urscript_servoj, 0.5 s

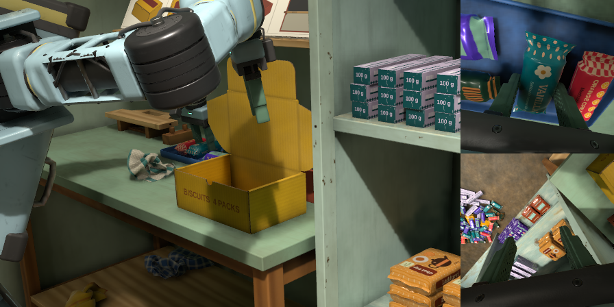R joints 123 67 -81 124 -86 101 -106, 415 -321 284, 16 -7 -98, 30 95 -2, 60. L joints 73 50 -52 77 59 -82 35, 580 431 35, 18 5 -98, -28 96 0, 46. Torso joints 445. Base. Camera -43 -1343 521, 35 90 -26, 92 -38 -6
servoj([2.1433, 1.1763, -1.4196, 2.1718, -1.4992, 1.7644, -1.8466]) # right
rq_move(116) # right
servoj([1.2744, 0.8735, -0.8997, 1.3413, 1.0366, -1.4263, 0.6070]) # left
rq_move(147) # left
set_torso([0.445])
set_base([0.000, 0.000, 0.0000])

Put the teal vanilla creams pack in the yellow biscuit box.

servoj([1.2683, 0.8611, -0.9012, 1.3171, 1.0328, -1.4120, 0.5954]) # left
rq_move(164) # left
